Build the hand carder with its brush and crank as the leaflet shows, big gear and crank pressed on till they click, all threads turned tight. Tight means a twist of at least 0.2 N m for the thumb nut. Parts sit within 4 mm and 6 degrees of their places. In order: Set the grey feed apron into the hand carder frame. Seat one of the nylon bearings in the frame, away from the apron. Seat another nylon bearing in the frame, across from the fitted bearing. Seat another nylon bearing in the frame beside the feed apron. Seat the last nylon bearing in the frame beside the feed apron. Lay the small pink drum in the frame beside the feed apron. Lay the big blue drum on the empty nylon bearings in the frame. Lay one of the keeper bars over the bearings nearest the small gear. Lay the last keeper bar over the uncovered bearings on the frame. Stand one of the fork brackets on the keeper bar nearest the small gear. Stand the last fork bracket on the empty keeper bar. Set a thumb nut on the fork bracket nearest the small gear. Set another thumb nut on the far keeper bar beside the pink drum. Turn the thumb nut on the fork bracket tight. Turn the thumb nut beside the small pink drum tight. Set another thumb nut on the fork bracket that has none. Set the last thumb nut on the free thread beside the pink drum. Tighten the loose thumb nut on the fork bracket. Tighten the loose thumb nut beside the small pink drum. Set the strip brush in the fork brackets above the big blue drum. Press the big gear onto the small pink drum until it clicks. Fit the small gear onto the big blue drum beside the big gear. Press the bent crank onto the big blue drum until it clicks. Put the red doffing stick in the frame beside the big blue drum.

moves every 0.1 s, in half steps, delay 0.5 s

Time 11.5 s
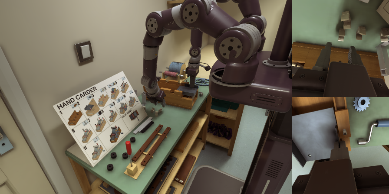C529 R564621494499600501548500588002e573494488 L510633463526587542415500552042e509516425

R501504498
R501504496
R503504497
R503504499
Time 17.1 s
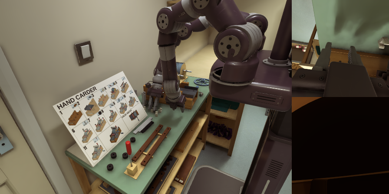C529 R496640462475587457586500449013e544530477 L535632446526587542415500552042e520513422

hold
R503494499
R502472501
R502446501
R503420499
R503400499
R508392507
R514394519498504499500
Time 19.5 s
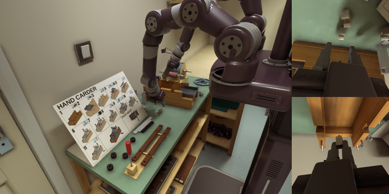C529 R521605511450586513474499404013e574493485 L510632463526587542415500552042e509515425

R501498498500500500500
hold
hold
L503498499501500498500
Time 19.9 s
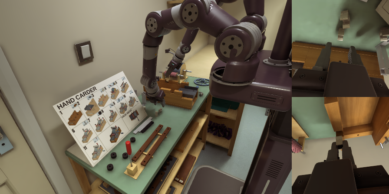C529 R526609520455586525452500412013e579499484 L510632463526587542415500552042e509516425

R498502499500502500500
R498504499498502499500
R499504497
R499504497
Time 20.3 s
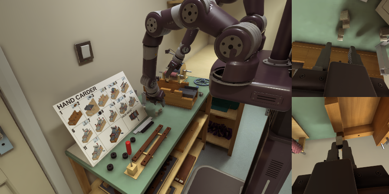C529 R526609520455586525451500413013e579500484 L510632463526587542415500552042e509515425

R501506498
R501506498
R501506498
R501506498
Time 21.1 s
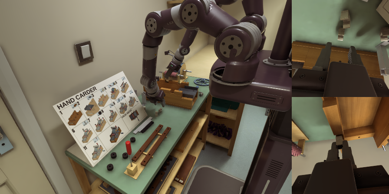C529 R525612520456586524451499413013e578502484 L510632463527586543415501552042e509516425

R500506496
R499504497
R502504501
R506504502
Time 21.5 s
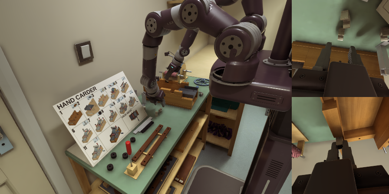C529 R525613520456586524451499413013e578503484 L510632463527586543415501552042e509516425

R503504499
R500504496
R501504498
R504502501
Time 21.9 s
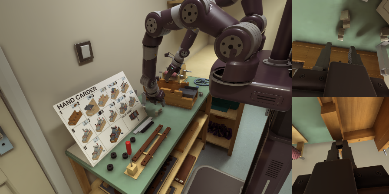C529 R525615519456586524451499413013e578505484 L510632463527586543415501552042e509516425

R502504501
R501506498
hold
hold
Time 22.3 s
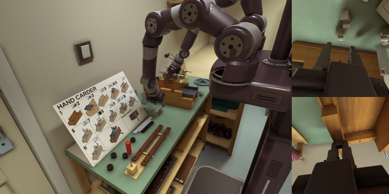C529 R525616520456586524451499413013e578506484 L510632463527586543415501552042e509516425

hold
R501498498500500500510 L501518496499494502484
R501498498500500500509 L504534495499490502500
L505540493502492501500
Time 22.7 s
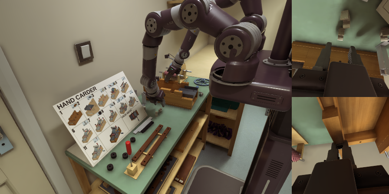C529 R525617520456586524451499413013e578507485 L510632463527586543415501552042e509516425

R501494498 L503534497
R501478498503496499500 L501520498
R501462498506488496500 L501506498499500502474
R501462498514470491500
R503474499525450486500
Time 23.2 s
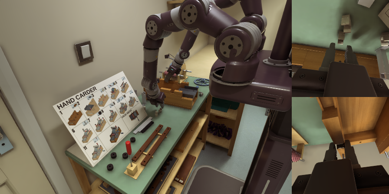C529 R525617520456586524451499413022e578507485 L510636463524587543413500549026e509519425

R501480498528444483500 L503498499
R501482498527446485500
R501486498522458487500
R503490499514470491500 L501494498
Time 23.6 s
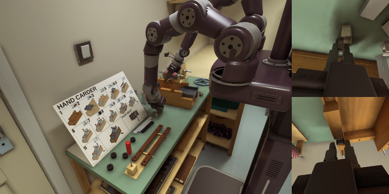C529 R525613520456586524454502411022e578503484 L511641463524587544412500548013e509524425

R507498503506472491500 L501470498
R514504508499468491500 L501442498
R523510513495456490500 L503412499
R530512516495444485500 L503392503
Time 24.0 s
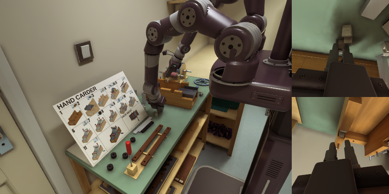C529 R525608520456586524492523403022e580500482 L511641463523587544412499548013e509524425

R538514517494436483500 L503394519499492497500
R539512520494432483520 L505412532499478497500
R539514522494430483500 L502440537501456498500
R539514522497430481500 L498466538503436499500
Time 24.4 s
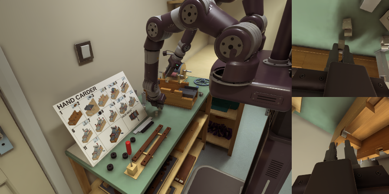C529 R526608521457588519517529406022e578497487 L511635462523587544412499547013e510518425

R539514520497430481500 L494480536503424499500
R536512518497432481500 L494486536502426501500
R527510513497450486500 L496490526500446500500
R514506508499472491500 L498494516500466500500
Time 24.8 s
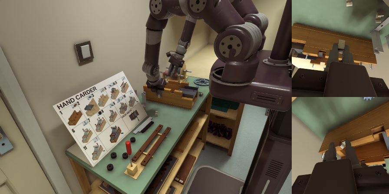C529 R533611525464593496560520423040e574494505 L511614466520587545408500540013e515498424

R507504503500480494500 L497496512502474501500
R506502502500482496500 L498496510502478501500
R508502501500482496500 L500496511500478500500
R508502501500482496500 L499496514500478500500
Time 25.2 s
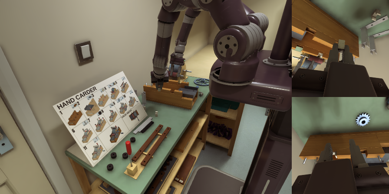C529 R541615529483596478592508462042e573500513 L510609475495587550400500490013e527495425

R507506503500484496500 L501498513500478500500
R507514503 L502496512500476500500
R508522501 L502494507500474500500e542554454
R507524503e500516504 L502496507502472501500e519524495
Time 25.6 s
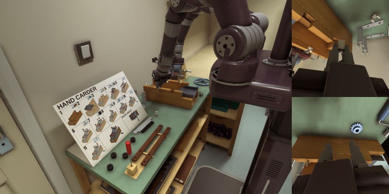C529 R543616531492597475598503480042e572503514 L509609478484587548405500469013e533496425

R507526505 L499498514502472501500
R506528507 L498498516500472500500
R507532505 L500498515501466498500e511516521
R504536500e501518503 L500498522503450499500e512516539
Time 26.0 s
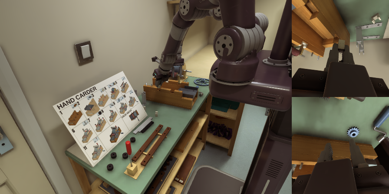C529 R545619532498596474600500490042e571506515 L509609482477587544412500453013e542505416

R501532496 L501502524502448501500e511520547
R501518498e497518503 L501512520500464500500e505524541
R501504498 L501518509500480500500e500522526
hold
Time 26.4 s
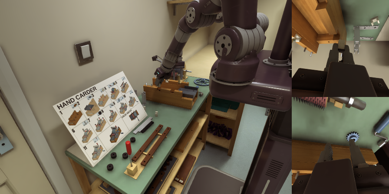C529 R546625533498596474600500490042e571512517 L508608485468587538423499436013e546510416

hold
hold
hold
hold
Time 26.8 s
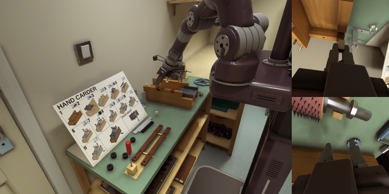C529 R547631534498596474599500490042e571517518 L508610490457587526448499415013e548514424

hold
hold
R501496498
hold
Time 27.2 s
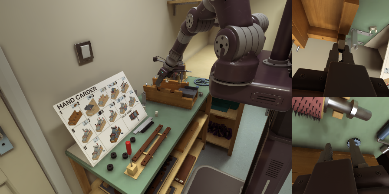C529 R547631533498597474599500490042e571517518 L508611490456586525451500413013e548515426

hold
hold
R499498497 L501500496501500498500
L502502494499498497500
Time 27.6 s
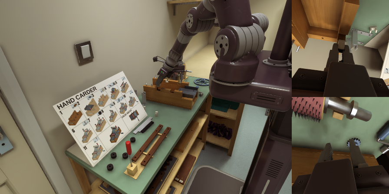C529 R547631534498597474599500490042e571517518 L508611490456586525451500413013e548515426

L504502495497498497500
L504502495
L504500495
L504504495
L501506498
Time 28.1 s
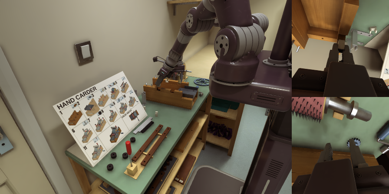C529 R547631534498597474599500490042e571517518 L508611490457587524451500413013e548515426

L501508498
R501498498 L501508498
L501506498
L501504496
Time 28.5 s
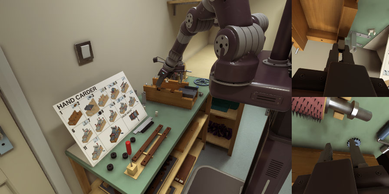C529 R547631534498597474599500490042e571517518 L509612489457588523451499413013e548515426

L500506494
L500506496
L500506496
L501506498
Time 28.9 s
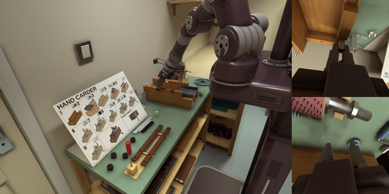C529 R547631534498597474599500490042e571517518 L509614490457588523451499413013e548516427

L502504501
L502502501
L500504496
L500504494
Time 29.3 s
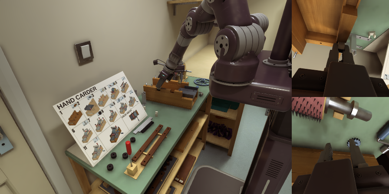C529 R547631534498597474599500490042e571517518 L509616489457588523451499413013e548517427

L503504499
hold
L501502498
L499502497
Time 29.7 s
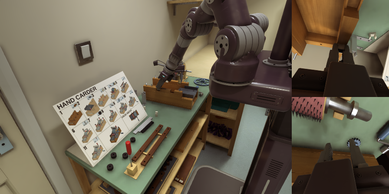C529 R547631534498597474599500490042e571517518 L509617490457588523451499413013e548519428

hold
hold
R501472498 L501500496500500500510
R499442497 L501500496500500500509
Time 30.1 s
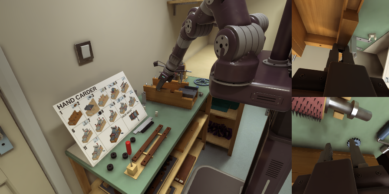C529 R547631534498597474599500490042e571517518 L509618489457588523451499413013e548520428

R498414495
R493400486 L499494497
R471406465 L500470496
R445426442 L500448489501504498500
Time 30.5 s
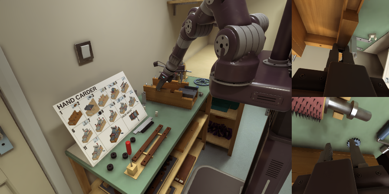C529 R547631534498597474599500490042e571517518 L509618490457587523451499413013e548520428

R429456425 L498454461498524499500
R420480415e473490470 L497472426496546499520e484432448
R417494411e450500448 L497488398494564498500e475432438
R415498411500498500500 L501498384493572497500
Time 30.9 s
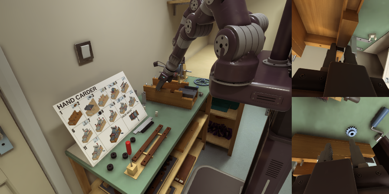C529 R545612532497597475599500490042e572503515 L509618489457588523451499413022e548520428

R415498411 L503504379491574496500
R417500411 L505506377491574496500
R416500413 L505508384491576496500
R418500414 L507514391491572496500
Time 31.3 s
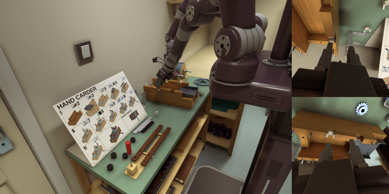C529 R531605516498597474599500490042e565494504 L509610479465588531432499426042e547508420

R416498413 L506530408493556497500
R419500412 L504548431494538498500
R420508415 L502570458496520499500e450550508
R424522421 L501582481
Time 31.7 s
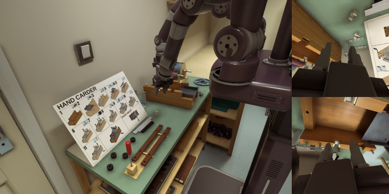C529 R513605497499597474600499491042e554496492 L510610454487591540404498473042e540497406

R443546439 L501574496e466564521
R463568457 L503554499
R483584478 L503528499
R497586492 L502506501
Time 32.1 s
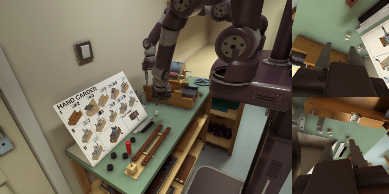C529 R496605479499597474600499491042e546501480 L511618437504592538400500509042e530498400

R503574499
R502556501
R502532501
R503510499501500503500
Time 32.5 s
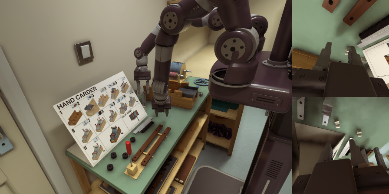C529 R485616467499597474600498491042e539515471 L511632436505593537401501511042e523511404

hold
hold
hold
hold
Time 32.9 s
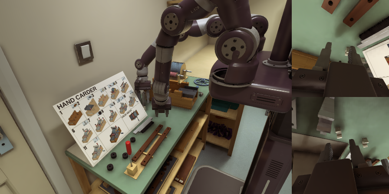C529 R485631466499597474600499491042e538530471 L511633436504593537401500510042e523512404

R504498501
L504498501
R504498501
L502498501
hold
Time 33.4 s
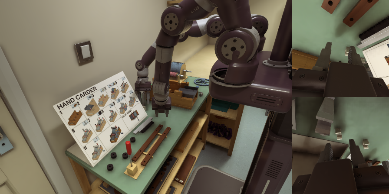C529 R485631466498597474600500491042e538531471 L511633436504593537401500510042e523512404

hold
R502516501500502500484
R501534503
R503540503
R503534503
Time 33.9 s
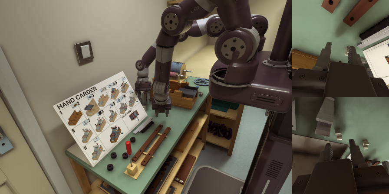C529 R485631467498597474600500491042e538531471 L511633436504593537401500510042e523512404

R502518501499502502500
R503504499499502502496
R501498496500500500500
R500498496500500500478
